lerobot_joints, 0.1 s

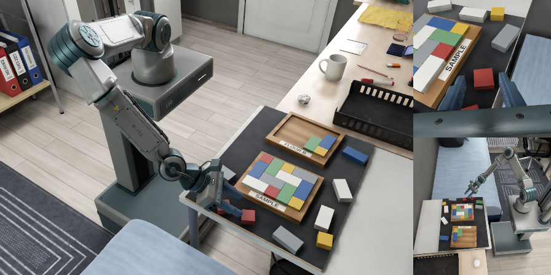R joints 79 67 42 109 -119 -16 -147, 546 -252 78, 71 36 -61, 45 -89 0, 49. Torso joints 558. Base. Camera 797 -791 852, -41 62 -67, 84 55 0
{"j1.pos": 78.7, "j2.pos": 67.4, "j3.pos": 42.2, "j4.pos": 108.5, "j5.pos": -118.5, "j6.pos": -15.9, "j7.pos": -147.4, "grip.pos": 45, "t1.pos": 558.2, "forward.pos": 0.0, "left.pos": 0.0, "turn_left.pos": 0.0}

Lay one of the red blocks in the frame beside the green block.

{"j1.pos": 78.0, "j2.pos": 67.8, "j3.pos": 42.1, "j4.pos": 108.0, "j5.pos": -118.6, "j6.pos": -15.9, "j7.pos": -147.3, "grip.pos": 45, "t1.pos": 558.1, "forward.pos": 0.0, "left.pos": 0.0, "turn_left.pos": 0.0}
